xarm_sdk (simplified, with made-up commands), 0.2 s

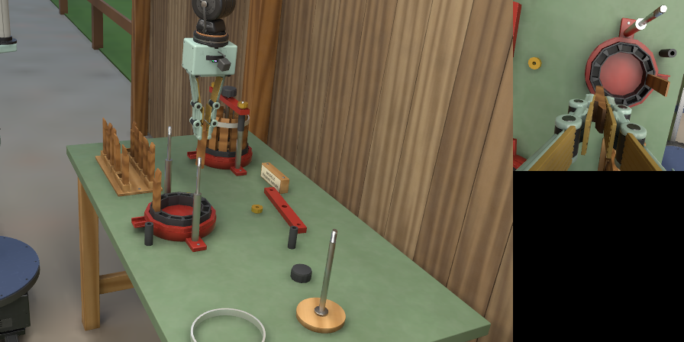R 898 275 269, -3 0 -100, -39 -92 2, 13. Base. Camera 1955 -819 832, -57 72 -40, 76 65 9
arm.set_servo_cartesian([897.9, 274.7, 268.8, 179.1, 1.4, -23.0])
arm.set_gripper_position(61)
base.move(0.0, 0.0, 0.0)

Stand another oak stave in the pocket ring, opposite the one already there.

arm.set_servo_cartesian([921.9, 273.0, 216.4, 180.0, -0.2, -23.1])
arm.set_gripper_position(0)
base.move(0.0, -0.1, 0.0)
